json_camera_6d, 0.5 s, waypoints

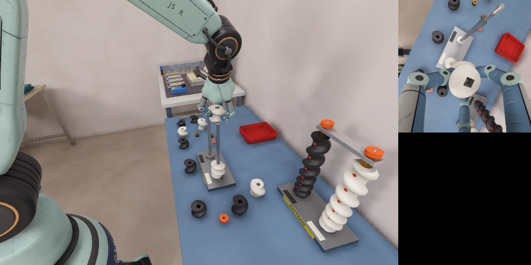R 61 -68 605, 6 54 84, 97 -22 8, 34, tips 0 -23 145, 23 13 145, -23 13 145. Base. Camera 619, -7 -83 -56
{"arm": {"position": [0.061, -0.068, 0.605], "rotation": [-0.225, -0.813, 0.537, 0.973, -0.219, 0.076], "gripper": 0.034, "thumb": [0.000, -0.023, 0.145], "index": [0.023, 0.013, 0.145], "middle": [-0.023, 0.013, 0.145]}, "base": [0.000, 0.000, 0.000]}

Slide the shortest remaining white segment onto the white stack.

{"arm": {"position": [0.067, -0.037, 0.627], "rotation": [-0.226, -0.813, 0.537, 0.973, -0.220, 0.075], "gripper": 0.020, "thumb": [0.000, -0.018, 0.143], "index": [0.012, 0.009, 0.141], "middle": [-0.013, 0.009, 0.142]}, "base": [0.000, 0.000, 0.000]}
